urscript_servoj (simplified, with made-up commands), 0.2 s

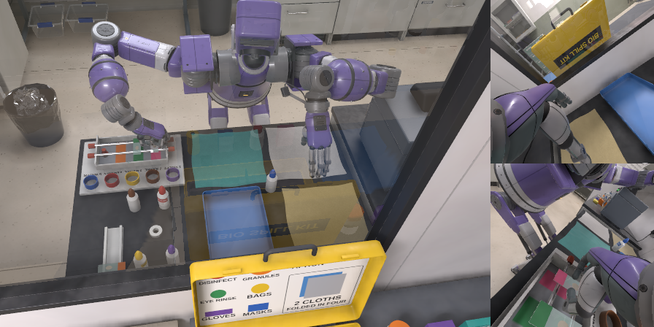R joints 105 119 -76 130 130 -74 -87, 252 -354 45, 0 -5 -100, -1 100 -5, 10, tips 18 29 106, 18 63 107, 7 44 67, -10 42 59. L joints 150 36 -77 105 79 -97 66, 546 88 262, 0 0 -100, -100 0 0, 96, tips 15 12 123, 21 -106 124, 4 -106 125, -13 -107 122. Torso joints 235. Base. Camera 1295 -255 1169, -63 14 -76, 16 99 5
right: servoj([1.8285, 2.0821, -1.3184, 2.2751, 2.2630, -1.2940, -1.5219])
right: rq_move(229)
right: set_thumb([0.018, 0.029, 0.106])
right: set_index([0.018, 0.063, 0.107])
right: set_middle([0.007, 0.044, 0.067])
right: set_ring([-0.010, 0.042, 0.059])
left: servoj([2.6112, 0.6345, -1.3411, 1.8303, 1.3823, -1.6919, 1.1603])
left: rq_move(0)
left: set_thumb([0.015, 0.012, 0.123])
left: set_index([0.021, -0.106, 0.124])
left: set_middle([0.004, -0.106, 0.125])
left: set_ring([-0.013, -0.107, 0.122])
set_torso([0.235])
set_base([0.000, 0.000, 0.0000])

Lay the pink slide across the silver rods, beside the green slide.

right: servoj([1.8288, 2.0818, -1.3232, 2.2739, 2.2638, -1.2914, -1.5259])
right: rq_move(235)
right: set_thumb([0.017, 0.030, 0.105])
right: set_index([0.019, 0.061, 0.106])
